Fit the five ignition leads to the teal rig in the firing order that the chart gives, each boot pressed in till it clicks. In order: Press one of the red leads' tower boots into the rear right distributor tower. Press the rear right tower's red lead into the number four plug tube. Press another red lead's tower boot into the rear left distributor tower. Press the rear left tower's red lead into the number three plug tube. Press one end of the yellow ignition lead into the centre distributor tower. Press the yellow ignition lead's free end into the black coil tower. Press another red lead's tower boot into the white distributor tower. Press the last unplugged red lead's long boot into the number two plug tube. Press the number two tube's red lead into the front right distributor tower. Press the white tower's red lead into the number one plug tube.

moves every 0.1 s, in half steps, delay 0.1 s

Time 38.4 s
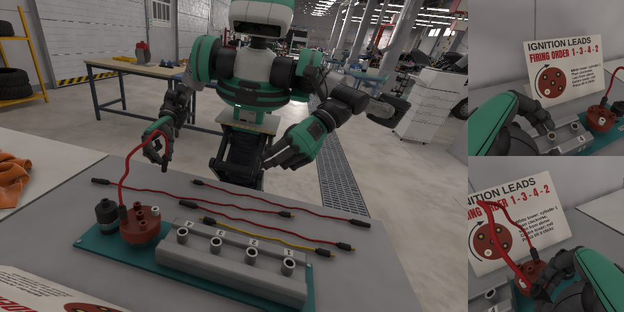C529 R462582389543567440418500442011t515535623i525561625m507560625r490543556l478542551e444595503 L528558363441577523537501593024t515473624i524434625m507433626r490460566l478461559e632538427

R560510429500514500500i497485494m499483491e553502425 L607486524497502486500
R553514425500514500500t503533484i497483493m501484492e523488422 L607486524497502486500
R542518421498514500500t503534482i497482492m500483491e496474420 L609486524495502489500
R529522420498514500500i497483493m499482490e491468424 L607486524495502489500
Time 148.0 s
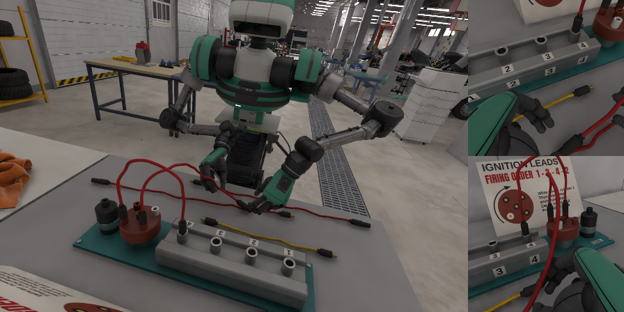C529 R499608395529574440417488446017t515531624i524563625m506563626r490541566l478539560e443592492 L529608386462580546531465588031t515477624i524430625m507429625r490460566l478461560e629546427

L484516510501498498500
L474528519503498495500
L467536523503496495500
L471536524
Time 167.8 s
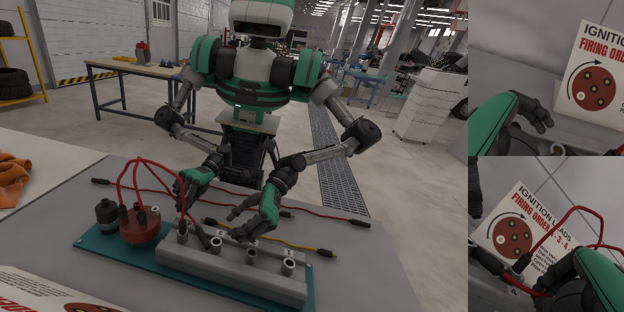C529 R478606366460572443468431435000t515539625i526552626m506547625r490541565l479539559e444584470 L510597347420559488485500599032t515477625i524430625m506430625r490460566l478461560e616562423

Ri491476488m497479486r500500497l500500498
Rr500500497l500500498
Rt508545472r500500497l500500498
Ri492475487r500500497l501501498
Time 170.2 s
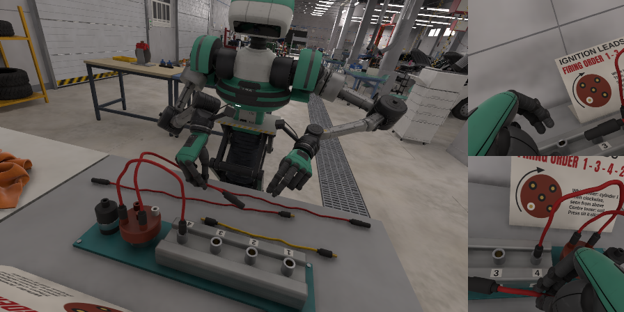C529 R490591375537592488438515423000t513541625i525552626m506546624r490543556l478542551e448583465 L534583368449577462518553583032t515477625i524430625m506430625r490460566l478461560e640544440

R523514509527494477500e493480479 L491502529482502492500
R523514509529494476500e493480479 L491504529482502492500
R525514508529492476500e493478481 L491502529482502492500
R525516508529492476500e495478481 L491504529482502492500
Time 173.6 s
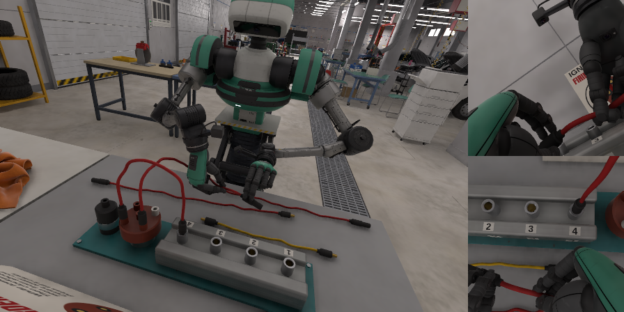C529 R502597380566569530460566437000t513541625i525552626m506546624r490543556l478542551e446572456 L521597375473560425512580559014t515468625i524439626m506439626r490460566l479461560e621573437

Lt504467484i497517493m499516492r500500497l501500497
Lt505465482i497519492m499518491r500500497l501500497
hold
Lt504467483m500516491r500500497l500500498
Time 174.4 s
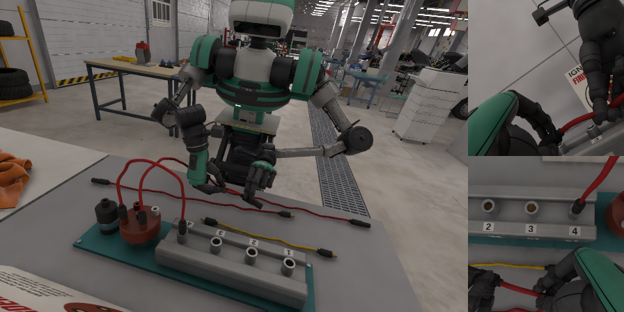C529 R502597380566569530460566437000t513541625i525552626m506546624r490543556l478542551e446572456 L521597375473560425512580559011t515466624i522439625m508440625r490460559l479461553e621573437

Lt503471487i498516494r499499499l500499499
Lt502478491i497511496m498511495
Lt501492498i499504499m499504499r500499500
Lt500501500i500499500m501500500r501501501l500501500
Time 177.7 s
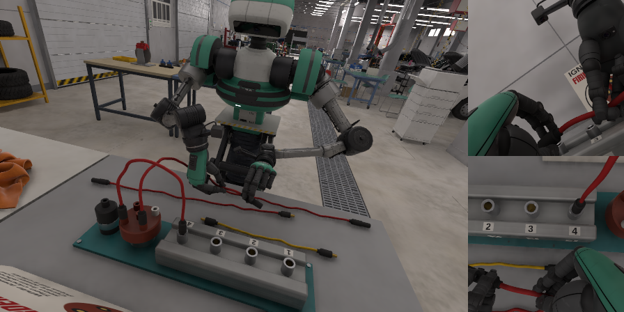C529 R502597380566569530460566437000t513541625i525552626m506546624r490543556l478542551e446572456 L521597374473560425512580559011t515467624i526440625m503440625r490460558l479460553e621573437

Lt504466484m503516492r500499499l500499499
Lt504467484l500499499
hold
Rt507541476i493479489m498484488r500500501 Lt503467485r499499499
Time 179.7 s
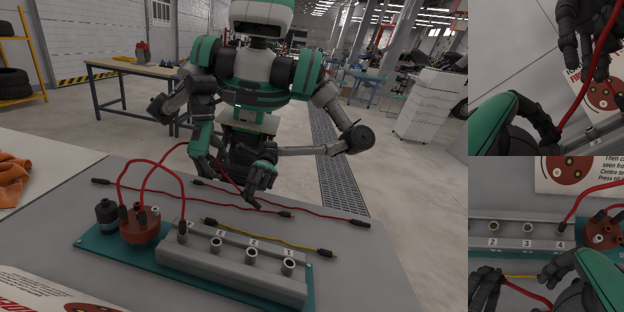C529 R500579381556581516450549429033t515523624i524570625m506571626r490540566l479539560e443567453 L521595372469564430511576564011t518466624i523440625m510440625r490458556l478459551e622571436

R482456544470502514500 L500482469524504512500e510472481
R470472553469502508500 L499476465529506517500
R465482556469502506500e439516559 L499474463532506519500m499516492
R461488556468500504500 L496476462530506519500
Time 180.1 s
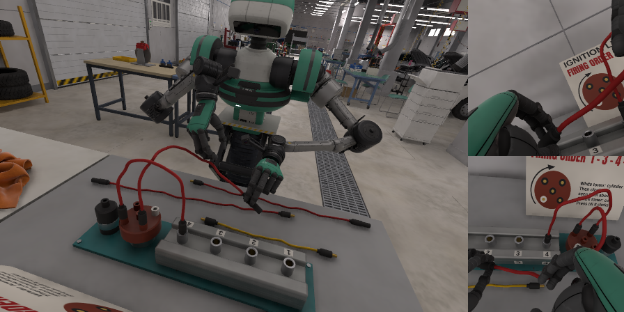C529 R496570390548587496445527421033t515523624i524570625m506571626r490540566l479539560e436568458 L521592366461573444506563577011t516466624i523440625m505439625r490458556l478459551e624566433

R460494552472500503500 L494480462530504521500t502467484m500517491
R459500543475500500500 L493486465530504521500
R461508533481500497500 L487492466529502524500
R458514523484500494500 L484500469527500524500
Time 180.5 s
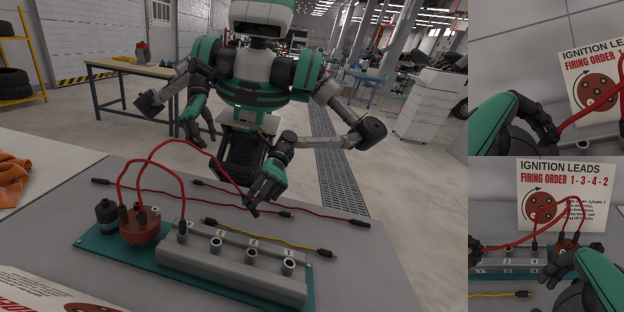C529 R488569399547586478444510418033t515523624i524570625m506571626r490540566l479539560e424571473 L519589359448576461501546589011t516466624i524440625m506439625r490458556l478459551e624561430

R456520515488502493500 L480506470527500526500
R456522513488502493500 L480508470527498526500
R457522511487500491500 L480508470525496527500e480502485
R457522511489500490500 L480510472523496527500
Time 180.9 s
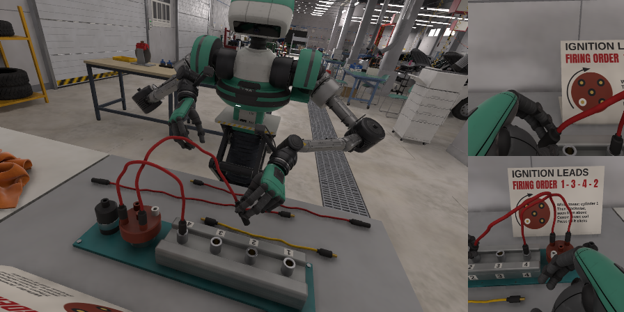C529 R479573402551581470444504417033t515523624i524570625m506571626r490540566l479539560e416571490 L514590353435572476493527596011t515466624i524440625m506439625r490458556l478459551e621562427

R457522511489502490500 L480510472523494527500
R460522512490502492500e472464575 L483510473523492527500
R464520511490500492500 L484508477520494524500
R471514507492500494500 L487506483515496519500
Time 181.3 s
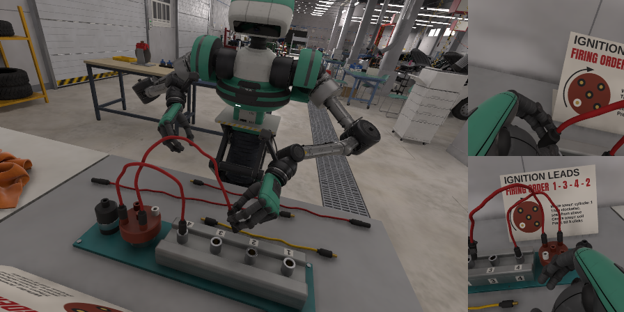C529 R471577404555575464444501417033t515523624i524570625m506571626r490540566l479539560e410566507 L510591348423562484486508599011t515466623i524440625m506439625r490458556l478459551e616564425

R481510505495500495500 L491504488509496512500
R490504502 L496502493506496507500
R496502501
L500500500
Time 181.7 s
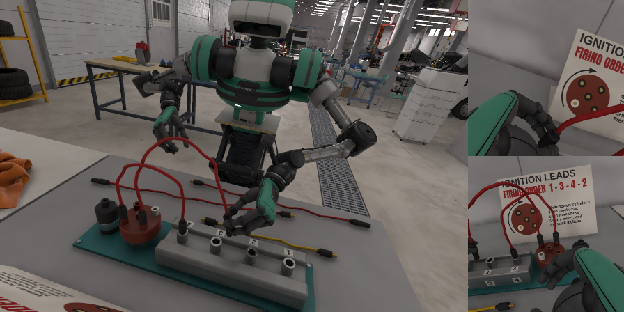C529 R468579405557572461444500417033t515523624i524570625m506571626r490540566l479539560e408561515 L508592346418556486483500599011t515466623i524440625m506439625r490458556l478459551e613565424

hold
hold
hold
hold
hold
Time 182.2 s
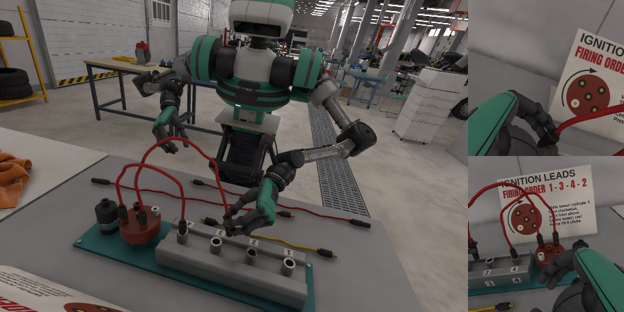C529 R467579405557572461444500417033t515523624i524570625m506571626r490540566l479539560e408561515 L508592346419556486483500599011t514466623i524440625m506439625r490458556l478459551e613565424

hold
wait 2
L500500500
L492504502501500498500
L484510502500500494500
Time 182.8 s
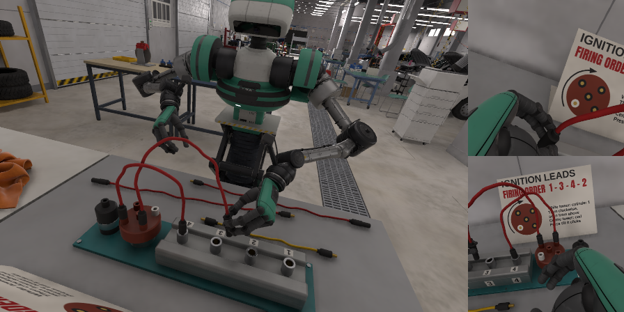C529 R467579405557572461444500417033t515523624i524570625m506571626r490540566l479539560e408561515 L508592346419556486483500599011t514466623i524441625m506439625r490458556l478459551e613565424

L478516504502500491500
L476518504502500493500
L482514503501500496500
L488510501
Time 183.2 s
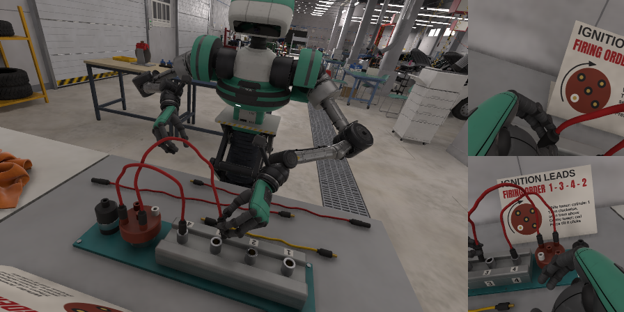C529 R467579405557572461444500417033t515523624i524570625m506571626r490540566l479539560e408561515 L504595346421560487483500599011t514466623i524441625m506438625r490458556l478459551e610567422

L491506498
L489506499t505468485m499519491
L487506497
L487508497
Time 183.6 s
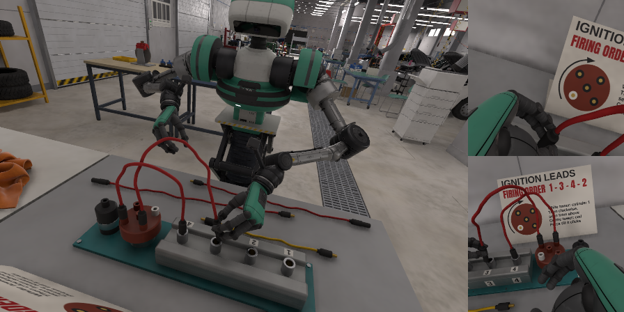C529 R467579405557572461444500417033t515523624i524570625m506571626r490540566l479539560e408561515 L501597346422561487483500599011t514466623i524441625m506438625r490458556l478459551e607568422

L487506499
L487506499
L494506500
L498506500
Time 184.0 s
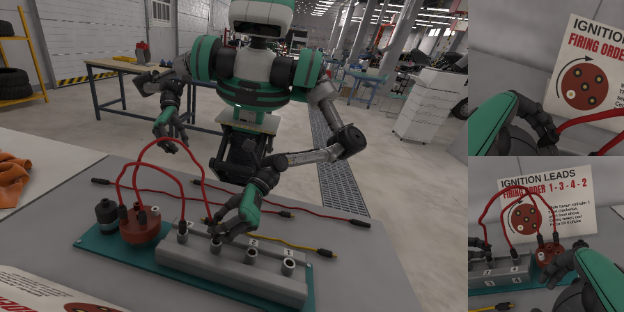C529 R468579405557572461444500417033t515523624i524570625m506571626r490540566l479539560e408561515 L499598346422561486483501599011t514466623i524441625m507438625r490458556l478459551e605569422

L505508503500500502500
L509510502501500504500
L513512503500500506500
L515514502500500506500
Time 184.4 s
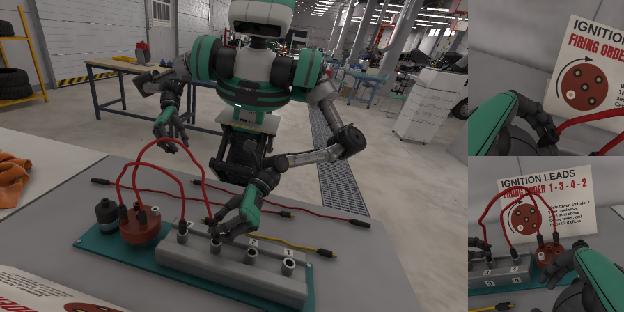C529 R467579405557572461444500417033t515523624i524570625m506571626r490540566l479539560e408561515 L500598346421560486483501599011t514466623i524441625m507438625r490458556l478459551e605569422

L515516502501500506500e514500507
L515518502
L511520501502498501500
L504522501
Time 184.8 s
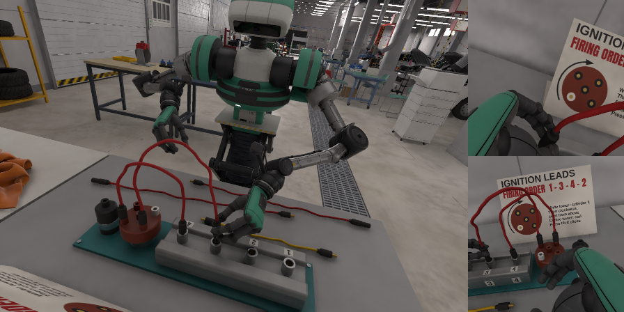C529 R467579405557572461444500417033t515523624i524570625m506571626r490540566l479539560e408561515 L502598346418556486484501599011t516466623i524441625m507438625r490458556l478459551e608569423

L502526501
L504530501
L504534501
L505538503t503468484m498518491
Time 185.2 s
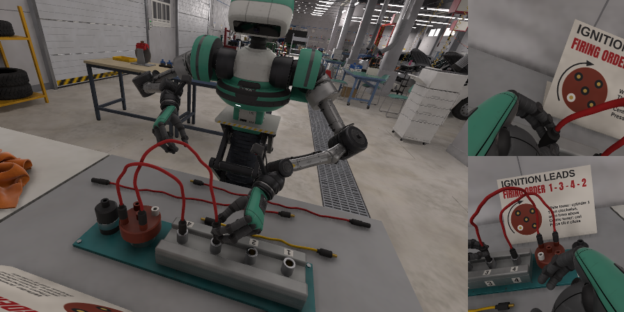C529 R467579405557572461444500417033t515523624i524570625m506571626r490540566l479539560e408561515 L502599346417554485483501599011t517465623i524440625m507438625r490458556l478459551e608570424

L505538503
hold
Lt503467483i496518493m499520490
Lt503466482i496519492
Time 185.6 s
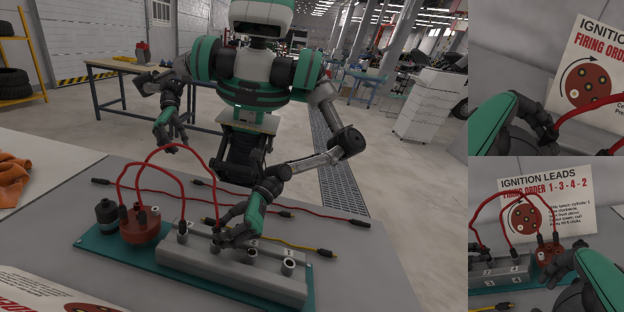C529 R467579405557572461444500417033t515523624i524570625m506571626r490540566l479539560e408561515 L502602345418555485483501599011t518465623i524439625m505438626r490458556l478459551e607571425

Lt503465482m501521489
Lt504464480i497520491
Lt504463479i497521491m501522488
L500512502502504500500
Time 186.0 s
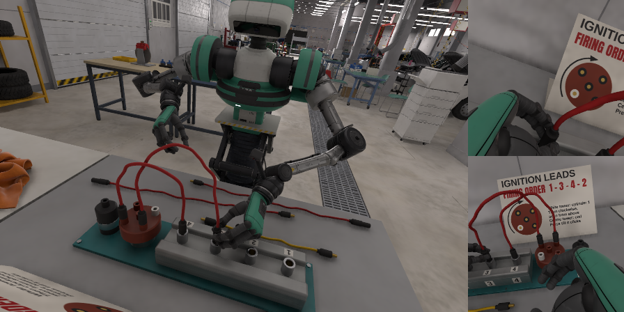C529 R467579405557572461444500417033t515523624i524570625m506571626r490540566l479539560e408561515 L502603345418555485483501599011t518464623i523439625m508438625r490458556l478459551e607571425

L500516500501508498500t502464480
L500520500503510497500t503463479
L500524500504508499500
L501528504504494499500
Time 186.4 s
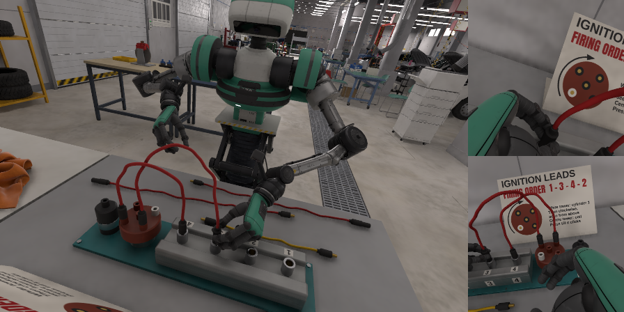C529 R467579405557572461444500417033t515523624i524570625m506571626r490540566l479539560e408561515 L502603345417555489487502599010t518464623i520439625m505438625r490458556l478459551e607570423

L501530506503480497500
L500532508503474497500
L500528506504478499500
L501524504504496499500
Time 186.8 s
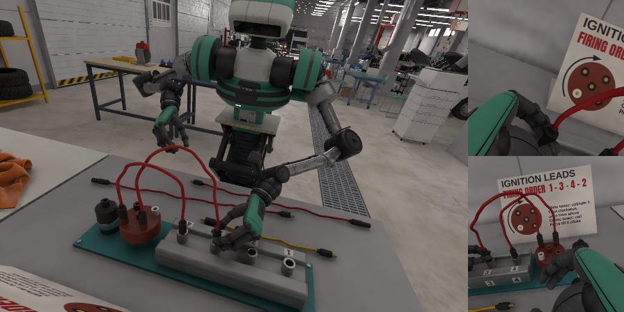C529 R467579405557572461444500417033t515523624i524570625m506571626r490540566l479539560e408561515 L502604345419555481479502598010t518464623i520439625m505439625r490458556l478459551e605575427

L500524500505516497500
L502524500505518497500
L502524501506508499500
Lt502462478i500522491m500520490
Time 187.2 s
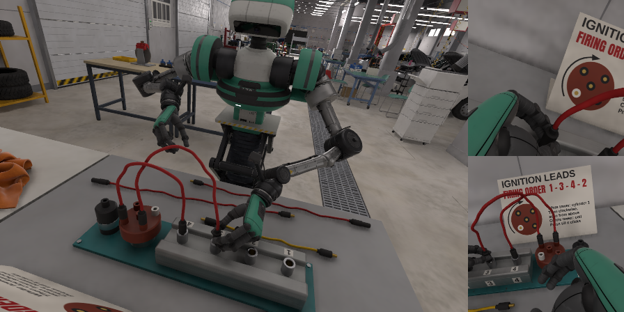C529 R468579405557572461444500417033t515523624i524570625m506571626r490540566l479539560e408561515 L502604345418555484483502598010t519464623i520439625m505439624r490458556l478459551e606573426

hold
L501524504t502470486i499516494m501516493
L505518505t503489496i497504498m504507498
L503504505t502501500i497497500m502500501
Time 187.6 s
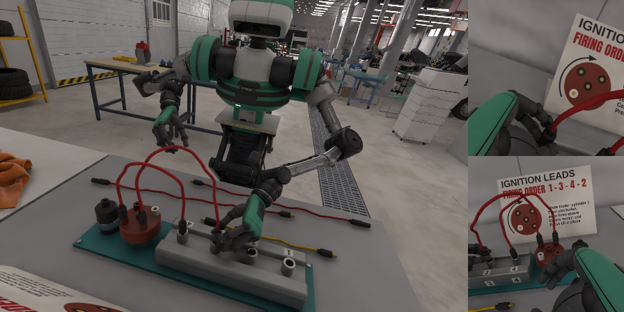C529 R467579405557572461444500417033t515523624i524570625m506571626r490540566l479539560e408561515 L501604345418555485484503599008t516464623i524442624m502439623r490458556l478459551e606573425

L502496501t501502500i498497500m501499501
L503490503t501502500i498497500m501499500
L505484503t501501500i499497500m501498500e509488496
L505482503t501503500i499496500m500497500e509486496
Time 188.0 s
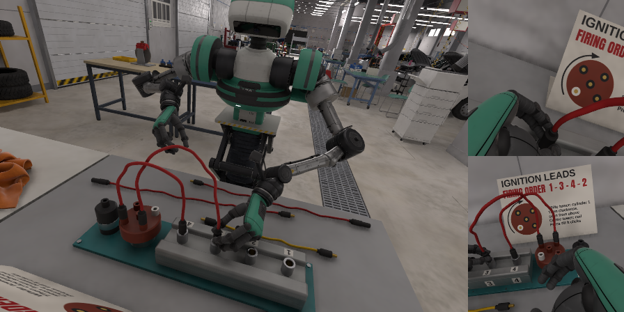C529 R467579405557572461444500417033t515523624i524570625m506571626r490540566l479539560e408561515 L502604346418556486483500599016t518468623i521437625m504436625r490458556l478459551e607572425

Lm500497500e505492497
L500498502t499504500i500499500m500499500r500501501l500501501
Lt498503500i502500500m501500500r500503503l501502503
Lt497502501i503500501m501500501r500502506l501502505
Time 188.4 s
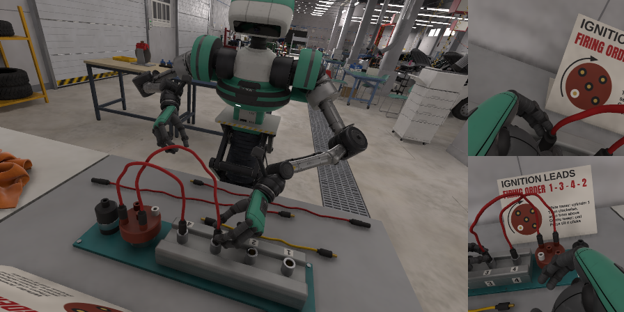C529 R467579405557572461444500417033t515523624i524570625m506571626r490540566l479539560e408561515 L503602346418556486483500599022t519471623i520433625m505434624r490458556l478459551e608571425

Lt497500501i503500500m501501501r500501509l501501507
Lt498494501i502506500m501506501l500500506
Lt499493500i501505500m500505500
Lt500495500i500505500m500500499l500500501
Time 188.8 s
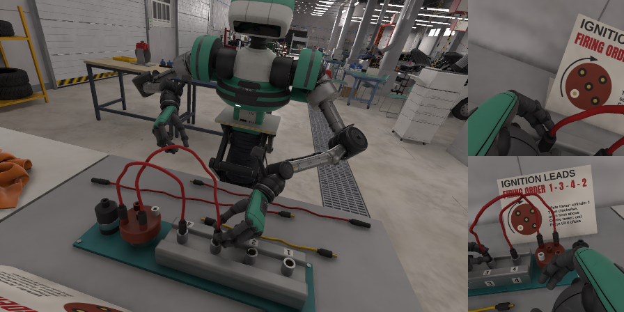C529 R467579405557572461444500417033t515523624i524570625m506571626r490540566l479539560e408561515 L503601346418556486483500599021t515471624i524435625m506435626r490460565l479461559e608571425

Lt500495500i499500500m500499499
Lt501485495i499508498m500510497r500500499l500500499
Lt503470486i498516494m499518493r500500497l500500497
Lt504470485i497518493l501500497
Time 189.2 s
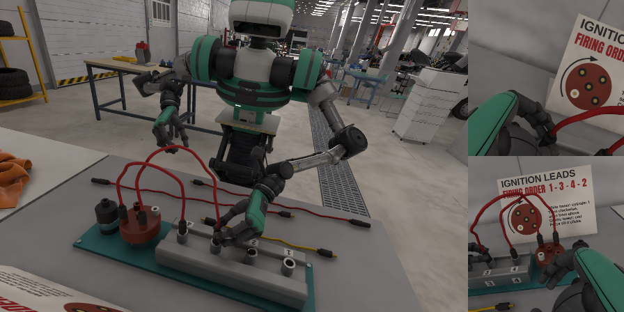C529 R467579405557572461444500417033t515523624i524570625m506571626r490540566l479539560e408561515 L503601346418556486483500599013t515465624i524438626m507437625r490460566l479461559e608571425

Lt504470486i497518493m499518492r500500497
Lt505466483i496519492m499520491r500500497l501499498
Lt506462479i496521491m499522489r500500497l500500498
Lt506459476i496522490m499523488r500500497l500500498
Li497523490r500500497l500500498
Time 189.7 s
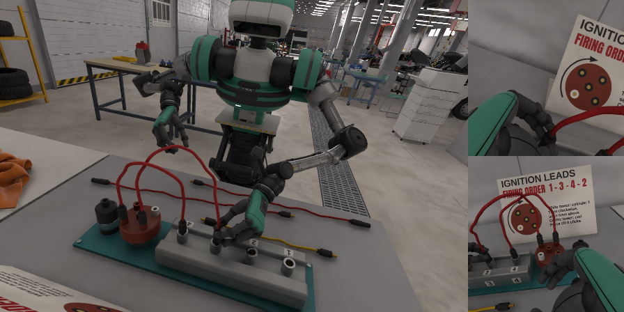C529 R467579405557572461444500417033t515523624i524570625m506571626r490540566l479539560e408561515 L503601346418556486483500599011t514465624i523439625m505438625r490460561l479460555e608571425

Lt507460477i496522490l500499498
Lt507462478i494517492r500499498l500499498
Lt507463480i495517493m499522489l500499498
Lt507465481i496517493r499499499
L502504501t507466482i497517493m499521490r499499499l500499499
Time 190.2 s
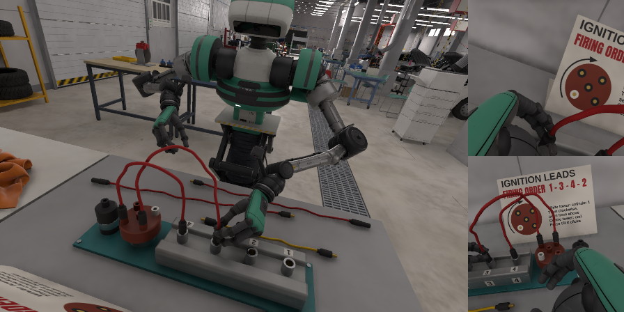C529 R467579405557572461444500417033t515523624i524570625m506571626r490540566l479539560e408561515 L503601346418556486483501599010t514464624i524441625m507437625r491459558l479459552e608571425

L500510500500504500500t506467483i497516493m498520490
L500514498502508500500t506468484r500499499
L500520498502510500500t506469485i497515494m499519491r500499499
L500526498502508500500r500498499
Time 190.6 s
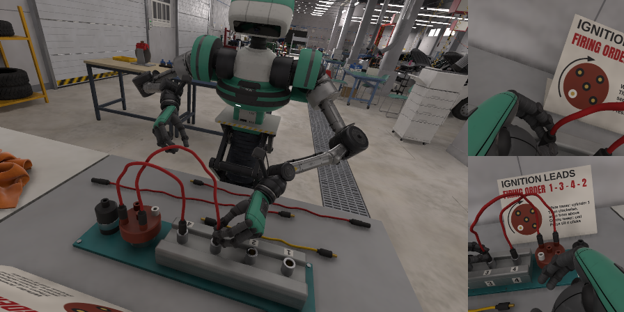C529 R467579405557572461444500417033t515523624i524570625m506571626r490540566l479539560e408561515 L503601346418556488487501599010t515464624i524441625m505438625r490458557l478458551e608570424

L500530502504494499500i496516494m499519491
L499528504504480499500t503468484m498519491
L500532506503474497500
L501536504503476497500t504467483i496517493
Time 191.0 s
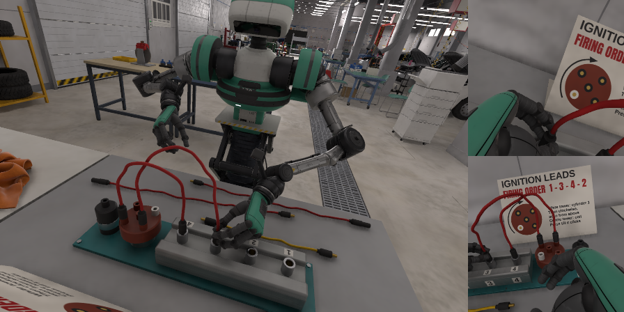C529 R467579406557572461444500417033t515523624i524570625m506571626r490540566l479539560e408561515 L502602346418554483481502598010t516464624i525440625m504438625r490457556l478458551e607572425

L502536501505496497500
L503536497507516496500t504466482m500521491
L503534495507518496500t504465481i494518492m500521490
hold
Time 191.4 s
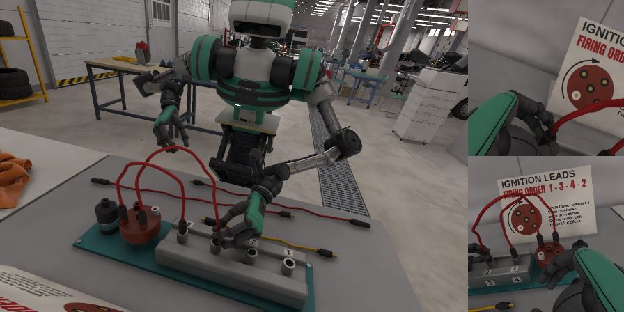C529 R468579406557572461444500417033t515523624i524570625m506571626r490540566l479539560e408561515 L502603346418555484482502598009t517464623i527441625m503438625r490457556l478458551e606574427

L504534499505500497500
Lt504463480i495519492m503521490
Lt504463479
L502530500t503471486i496515494m503517492
L502516500t501489497i498505499m502506498
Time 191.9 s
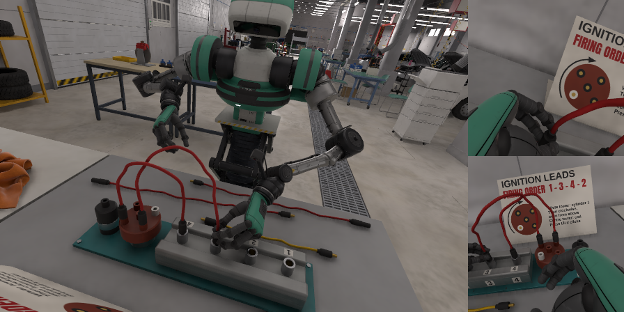C529 R467579406557572461444500417033t515523624i524570625m506571626r490540566l479539560e408561515 L502602346417554485484503599009t517464623i526441625m501438625r490457556l478458551e607573426

L504500499t500501500i499499500m500499500
L506492500i499499500m499499500e513484493
L513486503t500501500i499498500m499499500
L526476504t500501500i500498500m500499500
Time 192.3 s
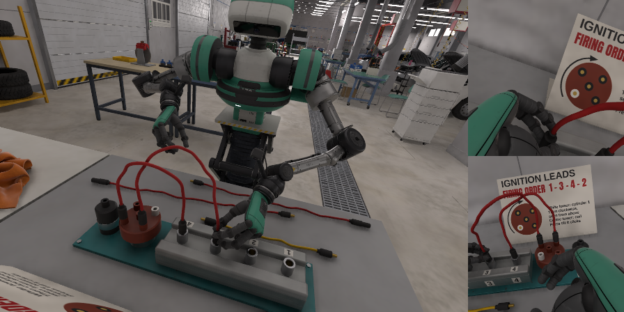C529 R467579405557572461444500417033t515523624i524570625m506571626r490540566l479539560e408561515 L503602346418556486483501599013t517466624i526439625m502436625r490457556l478458551e608572425

L533464506t500507500i500495500m500495500r500501501l500501501
L531448507t499510500i499492500m502492500r500500503l500500503
L526434504m503494500r500502505l500501503
L517426502m503498500r500501503l501502506
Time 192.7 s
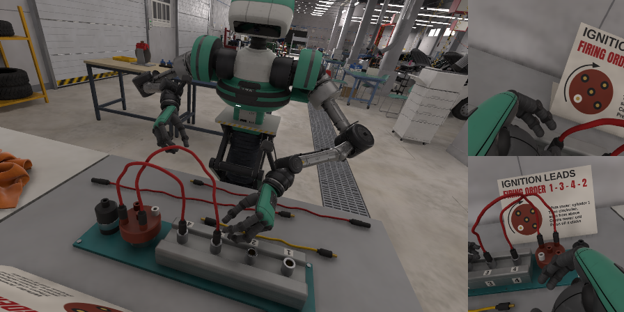C529 R468579405557572461444500417033t515523624i524570625m506571626r490540566l479539560e408561515 L509595347418556486483500599024t516472624i525433625m503431625r490457557l478459552e614567425

L511426503t499502500i499499500r500503504e520462489
L507440502m501501500r500502504l500500503
L505460503l500500502
L500482502r500500502
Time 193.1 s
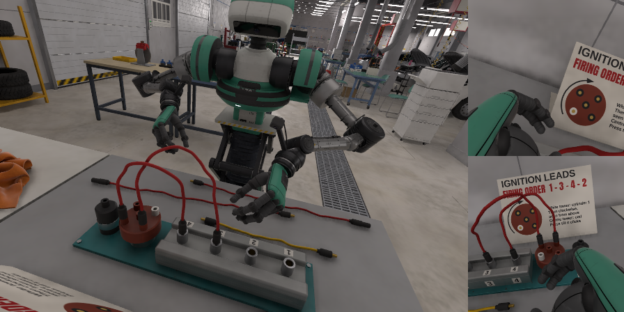C529 R467579405557572461444500417033t515523624i524570625m506571626r490540566l479539560e408561515 L512581347419556485483501599032t515477624i524430625m506429625r490460563l479461558e618560424

hold
Lr500499501
L500500500r500499501
L502500500
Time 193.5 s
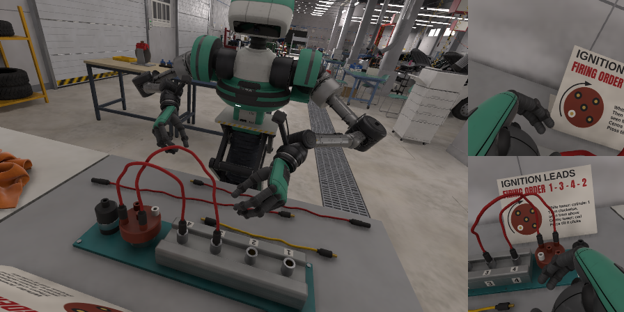C529 R467579405557572461444500417033t515523624i524570625m506571626r490540566l479539560e408561515 L512579347419556486483500599032t515477624i524430625m506430625r490460565l478461559e619559423

R502500493500500502500 L508502500501502498500r500500501
R505502486501498506500 L517504502502504493500
R508504473504496509500 L532510502502506485500
R510506460510494514500 L545514505503508479500
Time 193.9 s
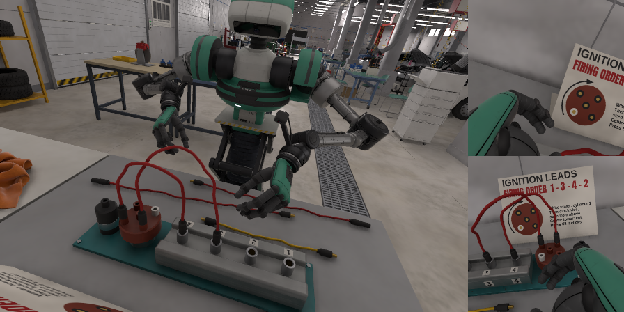C529 R468580403556574462445499417033t515523624i524570625m506571626r490540566l479539560e408563513 L514579348420559488485500599032t515477624i524430625m506430625r490460566l478461559e620558424

R517506444511492518500 L557518506503510472500
R522508434512490522500 L566520506504512468500
R528508431514490523500 L570522507504514466500
R530506432515490525500 L570522507502514467500
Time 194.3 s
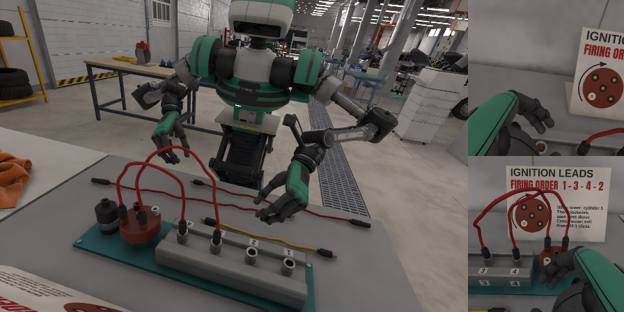C529 R471582392547584472450500413033t515523624i524570625m506571626r490540566l479539560e413570496 L527584349433574494492501600032t515477624i524430625m506430625r490460566l478461559e626552425

R538504437513490528500 L568524509502512467500
R545502441511490528500 L568524509502512467500e522470513
R550498444511490526500 L568524509502514467500
R553498447511490526500 L570522507499514465500
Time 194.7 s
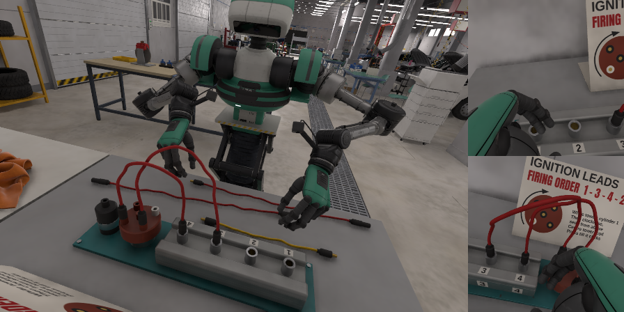C529 R478583379532593484457500410033t515523624i524570625m506571626r490540566l479539560e423570474 L542589351452588500501501600032t515477624i524430625m506430625r490460566l478461559e631545428

R553506456511488526500 L568524507499512465500
R551516466511488528500 L568524509497512466500
R543528483509490529500 L568524509497512466500
R539540498507490527500 L567526510497512466500
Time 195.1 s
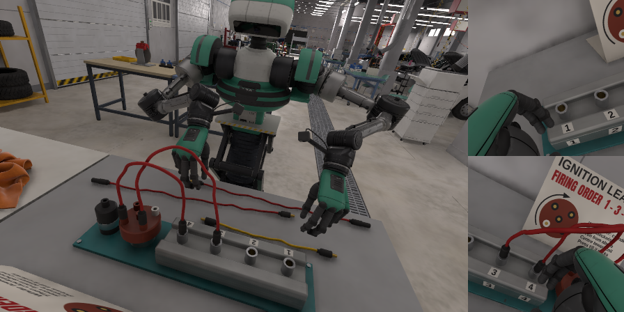C529 R488586370514599495464500407033t515523624i524570625m506571626r490540566l479539560e434566458 L557595352475597502511501599032t515477624i524430625m506430625r490460566l478461559e635542432

R532552512507490527500 L567524510495512466500
R528562520509490527500e522502488 L567526510495512466500
R522566523508490525500 L563530511496512468500
R520566520505492521500 L558534508495512472500
